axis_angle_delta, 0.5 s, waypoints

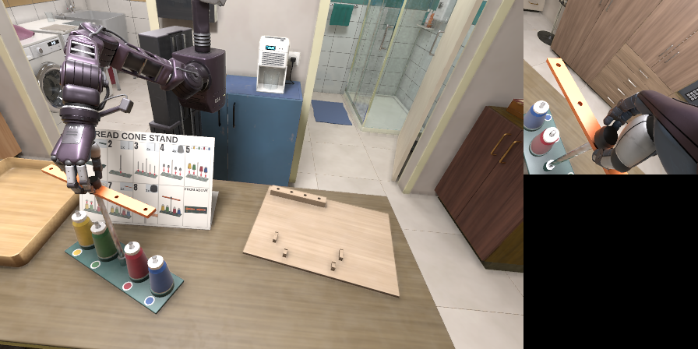R 178 -684 1140, 1 -1 -100, 35 -94 1, 33, tips 13 17 105, 20 62 105, 5 63 105, -9 36 48, -19 35 43. Base. Camera 624 -980 1516, -23 76 -61, 94 34 7

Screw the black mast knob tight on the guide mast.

position: 1.4 -0.9 0.1; rotation: -0.27 -0.96 -0.11 0.1; gripper: 3.6; thumb: 0.0 -0.2 0.0; index: 0.0 0.1 0.0; middle: 0.1 0.1 0.0; ring: 0.0 -0.1 0.6; little: 0.1 -0.2 0.6
base: 0.0 0.0 0.0
